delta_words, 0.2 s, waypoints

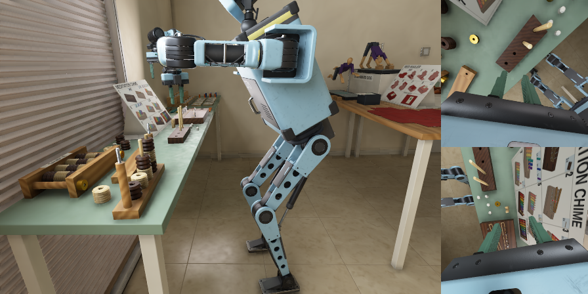R -333 41 1384, 1 98 -20, -100 0 -5, 60. L -203 146 1122, 0 100 0, 90 0 43, 32. Base. Camera 1109, -1 32 95, 100 5 0

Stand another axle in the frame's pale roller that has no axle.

R right 0 L right 0 B501475513
